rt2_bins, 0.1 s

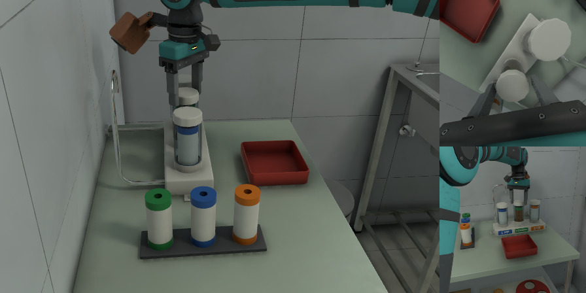R 815 313 166, 0 0 -100, -19 98 0, 69. Camera 157 878 536, 60 -62 -50, -71 -71 3

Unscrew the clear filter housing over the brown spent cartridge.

0 129 128 127 128 128 86 96
